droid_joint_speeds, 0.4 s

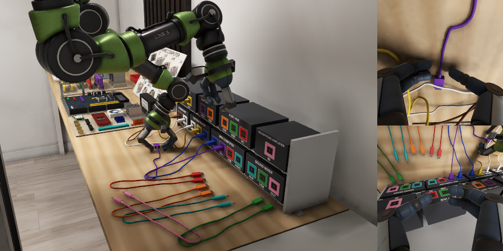R joints -11 1 104 -27 -98 -82, 504 -159 1015, 19 25 -95, -5 97 25, 27, tips 0 -22 129, 12 22 131, -12 22 131. L joints -16 20 35 2 -95 7, 425 129 782, 1 5 -100, -99 17 0, 29, tips 0 24 129, 12 -23 131, -12 -22 131. Torso joints 827. Base. Camera 56 -936 1305, 39 85 -36, 91 -42 0

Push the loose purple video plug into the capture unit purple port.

[0.00, 0.00, 0.00, 0.00, 0.00, 0.00, 0.78, 0.000, 0.000, 0.000, 0.000, 0.000, 0.000, 0.000, 0.000, 0.000, 0.10, 0.00, -0.01, -0.06, 0.01, -0.08, 0.76, 0.000, 0.000, 0.000, 0.000, 0.000, 0.000, 0.000, 0.000, 0.000, 0.000, 0.000, 0.000, 0.000]
